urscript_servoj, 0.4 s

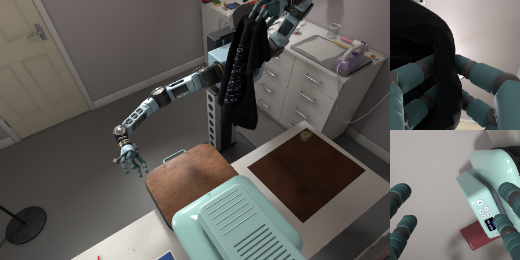R joints 125 124 -109 56 -32 60 -59, 295 -781 1046, 98 -7 -16, -11 47 -87, 83, tips 19 -50 131, 19 49 131, -19 50 131, -19 -49 131. L joints 159 9 -108 63 20 46 -40, 324 -184 1567, 0 -99 -13, 0 -13 99, 1, tips 18 0 128, 19 -16 129, -19 -18 130, -19 0 128. Torso joints 695. Camera 995 -825 1991, -59 31 -74, 53 85 -7
servoj([2.1801, 2.1616, -1.8988, 0.9826, -0.5523, 1.0489, -1.0218]) # right
rq_move(66) # right
set_thumb([0.019, -0.050, 0.131]) # right
set_index([0.019, 0.049, 0.131]) # right
set_middle([-0.019, 0.050, 0.131]) # right
set_ring([-0.019, -0.049, 0.131]) # right
servoj([2.7776, 0.1602, -1.8835, 1.0932, 0.3514, 0.8011, -0.6997]) # left
rq_move(254) # left
set_thumb([0.018, 0.000, 0.128]) # left
set_index([0.019, -0.016, 0.129]) # left
set_middle([-0.019, -0.018, 0.130]) # left
set_ring([-0.019, 0.000, 0.128]) # left
set_torso([0.695])

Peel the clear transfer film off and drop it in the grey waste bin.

servoj([2.2173, 2.0833, -2.0056, 0.9790, -0.4375, 1.2358, -0.8907]) # right
rq_move(64) # right
set_index([0.019, 0.050, 0.131]) # right
set_ring([-0.019, -0.050, 0.131]) # right
rq_move(255) # left
set_thumb([0.018, -0.015, 0.118]) # left
set_index([0.019, 0.012, 0.114]) # left
set_middle([-0.019, 0.012, 0.114]) # left
set_ring([-0.019, -0.025, 0.110]) # left
